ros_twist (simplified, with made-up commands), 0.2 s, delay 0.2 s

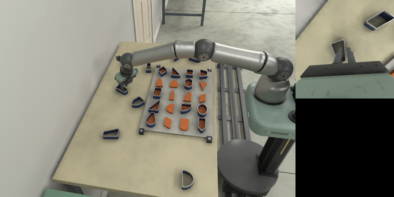R 815 22 37, 26 -23 -94, -65 -76 0, 15. Base. Camera 441 1004 915, 17 -70 -69, -98 -19 -5

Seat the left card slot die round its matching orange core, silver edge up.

twist: {linear: {x: 0.000, y: 0.000, z: -0.004}, angular: {x: 0.00, y: 0.00, z: 0.00}}
gripper: {position: 0.015}
cmd_vel: {linear: {x: 0.000, y: 0.000}, angular: {z: 0.00}}
